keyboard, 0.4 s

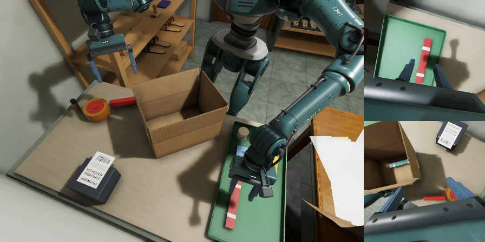R -225 407 492, 14 91 -38, -93 0 -36, 110. L 172 568 143, -11 94 -33, -94 0 33, 48. Base. Camera 682, -1 81 59, 100 1 0

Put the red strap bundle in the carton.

L> f62 w2
